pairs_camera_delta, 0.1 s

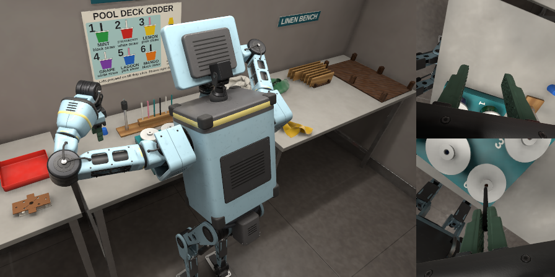R -21 -124 1454, -9 76 64, 11 -63 77, 7. L -452 -17 1237, -9 76 64, -62 -55 56, 46. Base. Camera 1086, 9 -76 -64

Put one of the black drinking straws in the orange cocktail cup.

R: position x=-2 y=+13 z=+11 rotation rx=+0.0 ry=-0.1 rz=+0.1 grip=-7 | L: position x=+0 y=+0 z=+0 | base forward=+0 left=+0 turn_left=+0.0
